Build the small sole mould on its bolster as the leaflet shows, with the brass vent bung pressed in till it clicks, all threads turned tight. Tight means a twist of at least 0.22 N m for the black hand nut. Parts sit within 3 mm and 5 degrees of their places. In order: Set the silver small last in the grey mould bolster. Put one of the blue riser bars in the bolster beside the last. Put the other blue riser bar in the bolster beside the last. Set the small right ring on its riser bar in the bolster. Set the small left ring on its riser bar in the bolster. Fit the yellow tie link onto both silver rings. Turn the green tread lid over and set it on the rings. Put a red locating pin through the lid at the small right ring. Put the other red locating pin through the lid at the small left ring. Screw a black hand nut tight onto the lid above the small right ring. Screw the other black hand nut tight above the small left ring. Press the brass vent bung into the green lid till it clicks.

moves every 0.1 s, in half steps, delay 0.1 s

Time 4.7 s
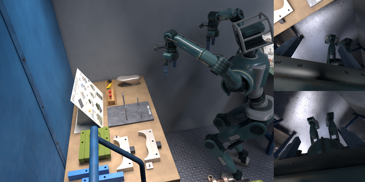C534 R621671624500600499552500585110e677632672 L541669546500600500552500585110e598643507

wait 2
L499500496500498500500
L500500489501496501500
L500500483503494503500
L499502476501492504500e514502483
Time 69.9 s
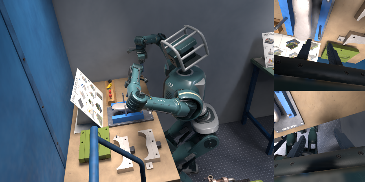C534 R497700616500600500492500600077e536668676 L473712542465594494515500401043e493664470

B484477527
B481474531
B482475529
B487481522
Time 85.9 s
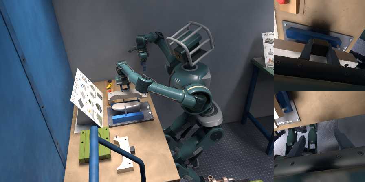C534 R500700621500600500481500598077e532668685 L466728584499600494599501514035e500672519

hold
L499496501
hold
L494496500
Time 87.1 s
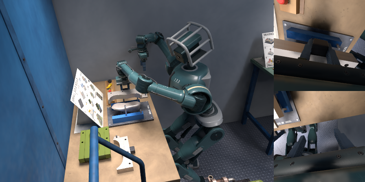C534 R500700621500600500481500598077e532669685 L466728584499600494599502514035e501673519

hold
hold
hold
L497490497
L497478497
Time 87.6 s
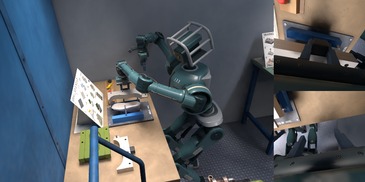C534 R500700621500600500481500598077e532668685 L466728584499600494599502514035e501672520

L497466497
L497456497
L497456497e511480503
L497458497e511480503
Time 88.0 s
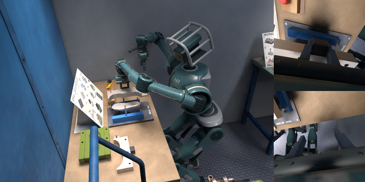C534 R500700621500600500481500598077e532668685 L466724584500600494599501515035e501671520

L500468497e508486503
L503484500e507494504
Le504494501
Le504494501
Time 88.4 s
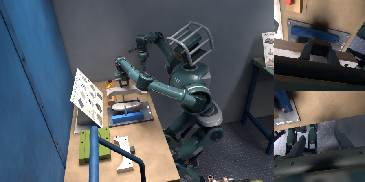C534 R500700621500600500481500598077e532668685 L465719583499600494599501514035e502669520

Le504494501
Le504494501
L503490497e506496500
Le504492499
Le504492499
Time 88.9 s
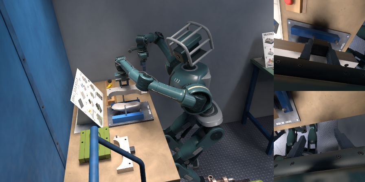C534 R500700621500600500481500598077e532668685 L466719583499600494599501514035e502669520

L503492500e506496503
Le504494501
Le504494501
Le504494501
Le504494501
L501496499e506498503
L503504500e504502504
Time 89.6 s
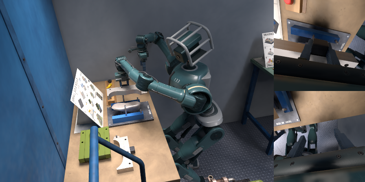C534 R500700621500600500481500598077e532668685 L466719583499600494599501514035e502669520

L501508501e503504506
L500510500e501504504
L501514499e500506503
L501520499e500508500
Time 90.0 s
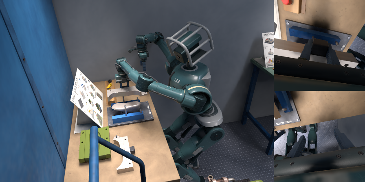C534 R500700621500600500481500598077e532668685 L466723584499600494599501515035e502670520

L500522497e500508500
L499508499496500499500e503502503
L499498499e504500504
L499494496e504498501
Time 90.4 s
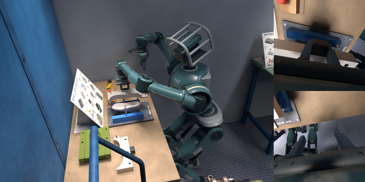C534 R500700621500600500481500598077e532668685 L466727584500600494599501515035e501672520

Le501496499
L501492496
L503494497
L503494500
hold
L500496500
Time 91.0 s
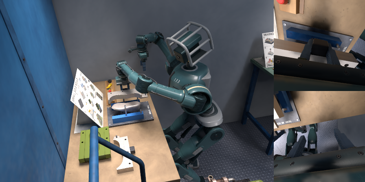C534 R500700621500600500481500598077e532668685 L466728584500600494599501514035e501672520

L499496499
L497496497
L499496496
L500498494
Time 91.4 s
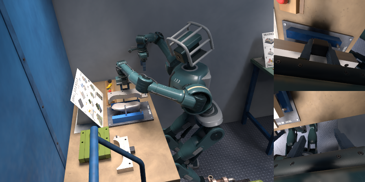C534 R500700621500600500481500598077e532668685 L466728584500600494599501514035e501673520

L501500496
L500502497
L500504497
hold
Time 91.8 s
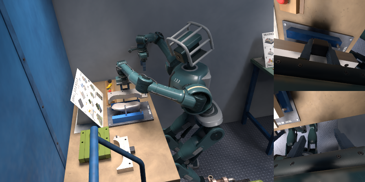C534 R500700621500600500481500598077e532668685 L466728584499600494599502514035e501673520

hold
L500498497
L500494497
hold
hold
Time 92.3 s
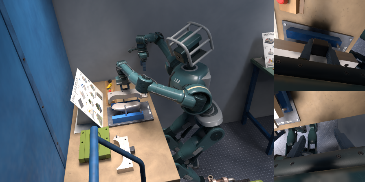C534 R500700621500600500481500598077e532668685 L466728584500600494599501514035e501673520

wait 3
L503496497
L501496499
hold
L500496500
hold
L499496499
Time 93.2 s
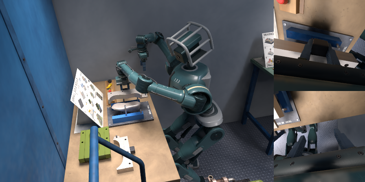C534 R500700621500600500481500598077e532668685 L466728584500600494599501514035e501673520

L497496497
L499496496
Le503494494
L501496496
hold
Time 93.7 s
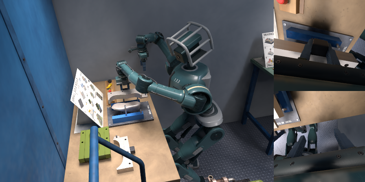C534 R500700621500600500481500598077e532668685 L466728584500600494599501514035e501673520

L503496497
L503496500
L501496501
L499496501
L497496500
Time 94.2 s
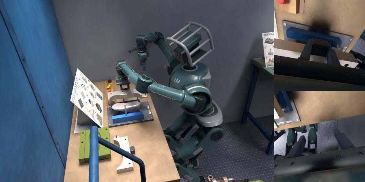C534 R500700621500600500481500598077e532668685 L466728584500600493599501514035e501673520

L497496497
Le501494493
L497496494
L500496494
L501496493e504494493
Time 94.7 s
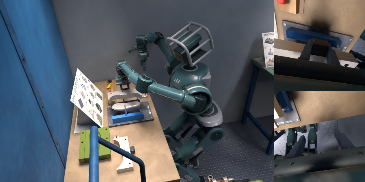C534 R500700621500600500481500598077e532668685 L466728584500600494599501514035e501673520

L501500496e504496496
L500504497e504500501
Le503502503
hold
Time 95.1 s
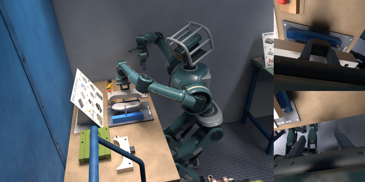C534 R500700621500600500481500598077e532668685 L466728584499600494599502514035e501672520

hold
L500498497
L500494497
hold
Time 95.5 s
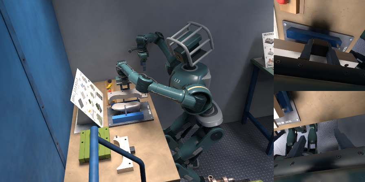C534 R500700621500600500481500598077e532668685 L466728584499600494599501514035e501672520

L497494497
L499494496
L500494494
L501494496
L503494497
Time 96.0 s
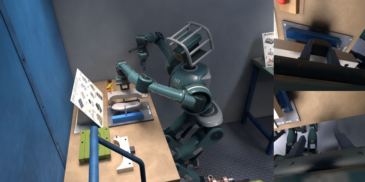C534 R500700621500600500481500598077e532668685 L466728584500600494599501514035e501672520

L503494500
hold
L500494500
L499494501
L497494500
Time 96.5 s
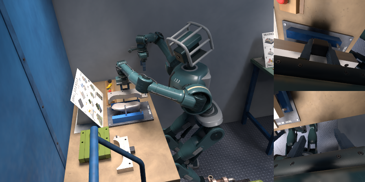C534 R500700621500600500481500598077e532668685 L466728584500600494599501514035e501673520

L496494496
L497494494
L499496493
L501496493
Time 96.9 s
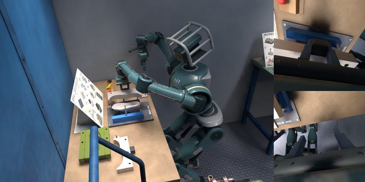C534 R500700621500600500481500598077e532668685 L466728584500600494599501514035e501673520

L503496494
L503496497
L503496500
L501496501
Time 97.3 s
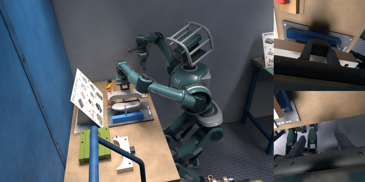C534 R500700621500600500481500598077e532668685 L466728584499600494599501514035e501673519

L499496501
L497496500
L496496499
L496496496
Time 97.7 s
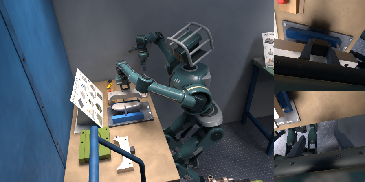C534 R500700621500600500481500598077e532668685 L466728584500600493599501515035e501673520

L497496494
L500496492
L501496493e503494492
L501500496e504496499
L500504497e504500504
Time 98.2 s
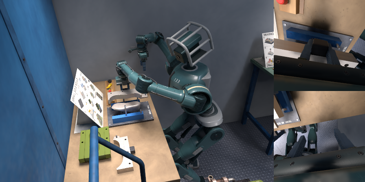C534 R500700621500600500481500598077e532668685 L466728584500600494599501514035e501672519

L499504499e503502503
Le501504501
hold
hold
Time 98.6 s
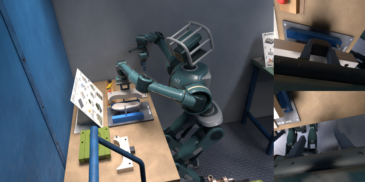C534 R500700621500600500481500598077e532668685 L466728584499600494599502514035e501672520

L500490497
L500478497
L500466497
L500456497
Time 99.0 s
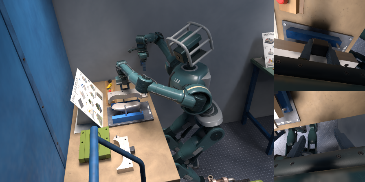C534 R500700621500600500481500598077e532668685 L466727584500600494599500514035e501673520

L499456499e511480506
L500460497e513480507
L500472497e510486507
Le506492503
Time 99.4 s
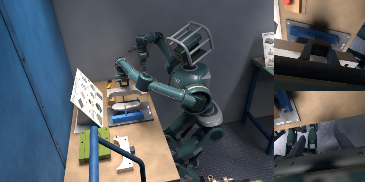C534 R500700621500600500481500598077e532668685 L466720583500600494599501514035e502669520

hold
hold
L503500500
L503508500494500500500
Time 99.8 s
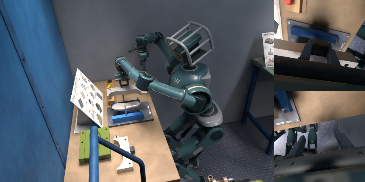C534 R500700621500600500481500598077e532668685 L466719583500600494599501514035e502669521

L503512500
L503512500e501504499
L504516499e501504496
L500520497e501506496
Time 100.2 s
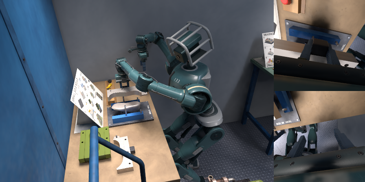C534 R500700621500600500481500598077e532668685 L466723584500600493599501514035e501671521

L499512499e503506500
L500500500e504502504
L499496499e506498503
L500494497e506496500
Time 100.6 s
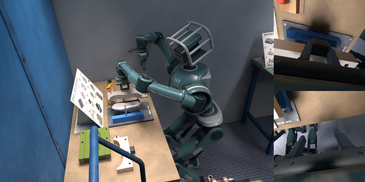C534 R500700621500600500481500598077e532668685 L466727584500600494599501514035e501672520

L501494496e506496497
L503494497e506496497
Le504498501
L503494500
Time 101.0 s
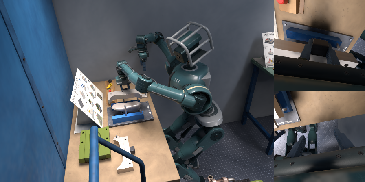C534 R500700621500600500481500598077e532668685 L466728584499600494599501514035e501672520

L501496501
L500496500
L499496499
hold
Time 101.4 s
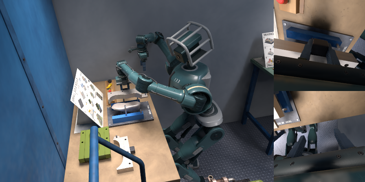C534 R500700621500600500481500598077e532668685 L466728584500600493599501514035e501673521

L500498497
L501498496
L501502496
L501504499
hold
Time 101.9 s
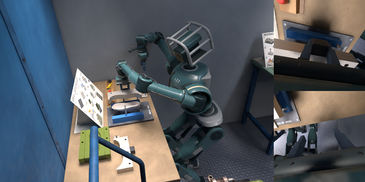C534 R500700621500600500481500598077e532668685 L466728584499600493599502514035e501673520

hold
L501500499
L501496499
L500494497
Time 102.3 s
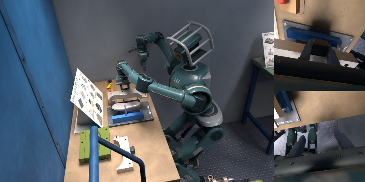C534 R500700621500600500481500598077e532668685 L466728584499600492599502514035e501673521

Le501496496
L500496497
hold
L503496497
hold
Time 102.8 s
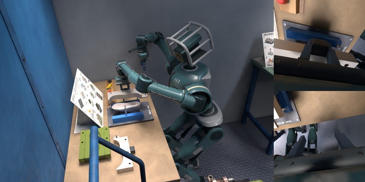C534 R500700621500600500481500598077e532668685 L466728584500600493599501514035e501673520

L503496500
Le503496500
L501496501
L500496500
L499496499
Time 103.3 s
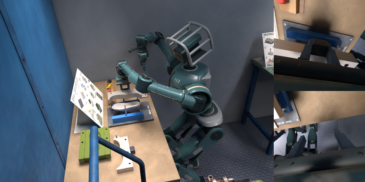C534 R500700621500600500481500598077e532668685 L466728584499600493599502514035e501673521

hold
L500496497
Le501494493
L501496496
L503496497
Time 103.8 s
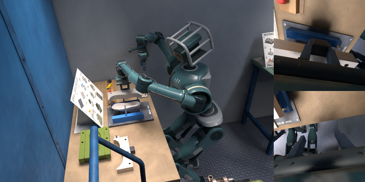C534 R500700621500600500481500598077e532668685 L466728584500600493599501514035e501673520

L504496499
L503496500
L501496501
hold
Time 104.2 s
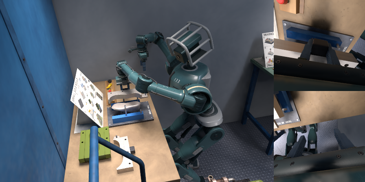C534 R500700621500600500481500598077e532668685 L466728584499600493599502514035e501673520

L499496501
L497496500e504498499
L497496497e504496493
L500496494e506496492
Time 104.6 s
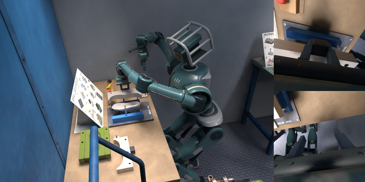C534 R500700621500600500481500598077e532668685 L466728584500600493599501515035e501673521

Le503498494
L503498494
L503500497
L501504499e504500501
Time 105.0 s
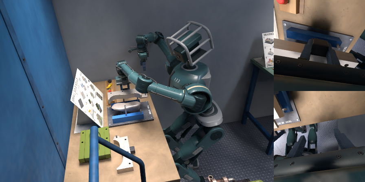C534 R500700621500600500481500598077e532668685 L466728584499600494599502514035e500672520

Le504504501
Le501502499
Le500502497
Le501502499
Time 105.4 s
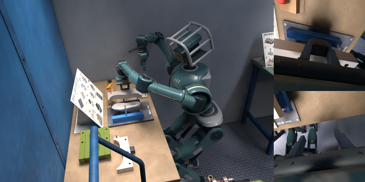C534 R500700621500600500481500598077e532668685 L466728584499600493599502514035e501673520

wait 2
L501500499
L501496499
L499494499
Le501496496
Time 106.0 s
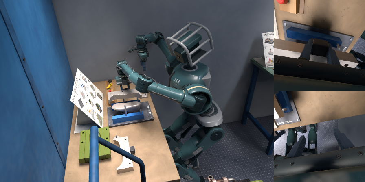C534 R500700621500600500481500598077e532668685 L466728584499600493599502514035e501673521

L499496496
L501496496
Le503494494
L503496497
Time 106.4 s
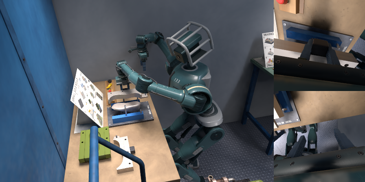C534 R500700621500600500481500598077e532668685 L466728584500600493599501514035e501673520

L503496500
hold
L501496501
L499496501
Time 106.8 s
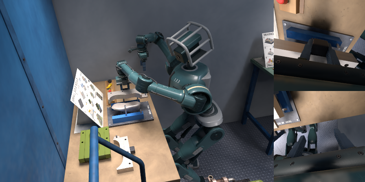C534 R500700621500600500481500598077e532668685 L466728584499600493599502514035e501673520

L497496500
L497496497e504496496
L499496496e503494492
L500496494e503496492
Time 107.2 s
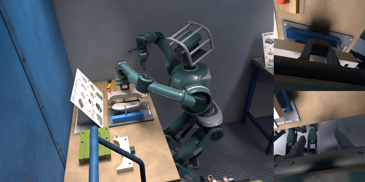C534 R500700621500600500481500598077e532668685 L466728584500600493599501514035e501673521

L501496496e506496494
L503496497e506498497
L504496499e506498500
L504496501e504498501
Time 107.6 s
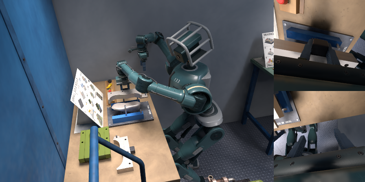C534 R500700621500600500481500598077e532668685 L466728584499600494599502514035e501672520

L503496503e504500504
L500496503e506502506
L494494500e506500503
L494488497e506494500
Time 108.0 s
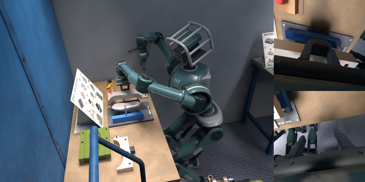C534 R500700621500600500481500598077e532668685 L466729584500600493599501514035e501673520

L497488494e506492497
L499490493e506494494
L501490493e506494494
Le504492496
